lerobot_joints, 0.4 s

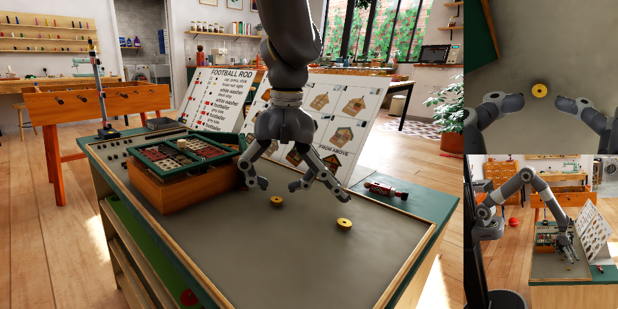R joints 13 47 5 104 -17 35 44, 588 -78 52, -1 0 -100, 57 -82 0, 40, tips 0 -34 158, 30 120 161, 0 29 160, -30 123 159. Torso joints 768. Camera 186 -328 309, 67 65 -36, 69 -72 0
{"j1.pos": 12.9, "j2.pos": 46.6, "j3.pos": 5.5, "j4.pos": 104.1, "j5.pos": -16.7, "j6.pos": 34.7, "j7.pos": 44.0, "grip.pos": 26, "thumb_x.pos": 0.0, "thumb_y.pos": -33.8, "thumb_z.pos": 158.1, "index_x.pos": 30.3, "index_y.pos": 119.8, "index_z.pos": 161.3, "middle_x.pos": 0.0, "middle_y.pos": 29.3, "middle_z.pos": 160.1, "ring_x.pos": -30.3, "ring_y.pos": 122.7, "ring_z.pos": 158.8, "t1.pos": 768.0}

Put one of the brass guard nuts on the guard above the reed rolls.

{"j1.pos": 12.6, "j2.pos": 48.8, "j3.pos": 5.1, "j4.pos": 103.5, "j5.pos": -16.4, "j6.pos": 32.9, "j7.pos": 44.6, "grip.pos": 22, "thumb_x.pos": 0.0, "thumb_y.pos": -31.1, "thumb_z.pos": 156.9, "index_x.pos": 30.3, "index_y.pos": 123.5, "index_z.pos": 157.9, "middle_x.pos": 0.0, "middle_y.pos": 24.5, "middle_z.pos": 158.8, "ring_x.pos": -30.3, "ring_y.pos": 123.7, "ring_z.pos": 157.9, "t1.pos": 768.0}
